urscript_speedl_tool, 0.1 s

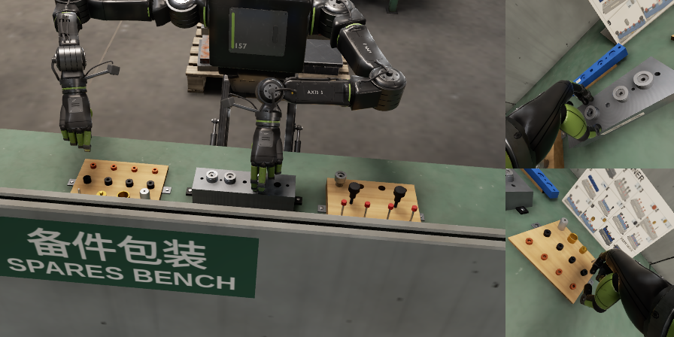R -390 977 1129, 0 100 0, 19 0 -98, 12, tips 17 28 106, 18 66 108, 6 43 74, -10 40 66, -22 39 60. L 56 997 1041, 3 100 0, 7 0 100, 50, tips 15 -14 124, 23 -79 125, 6 -79 125, -10 -41 65, -21 -39 59. Base. Camera 1869, 3 68 73, 100 -4 0

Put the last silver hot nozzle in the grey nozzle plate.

speedl(in_tool([0.000, 0.000, 0.000, 0.00, 0.00, 0.00]), a=5) # right
rq_move(224) # right
set_thumb([0.000, 0.000, 0.000]) # right
set_index([0.000, 0.000, 0.000]) # right
set_middle([0.000, 0.000, 0.000]) # right
set_ring([0.000, 0.000, 0.000]) # right
set_little([0.000, 0.000, 0.000]) # right
speedl(in_tool([-0.008, 0.001, -0.056, 0.00, 0.00, 0.00]), a=5) # left
rq_move(121) # left
set_thumb([0.000, 0.000, 0.000]) # left
set_index([0.000, 0.000, 0.000]) # left
set_middle([0.000, 0.000, 0.000]) # left
set_ring([0.000, 0.010, 0.005]) # left
set_little([0.000, 0.000, 0.000]) # left
set_base([0.000, 0.000, 0.00])
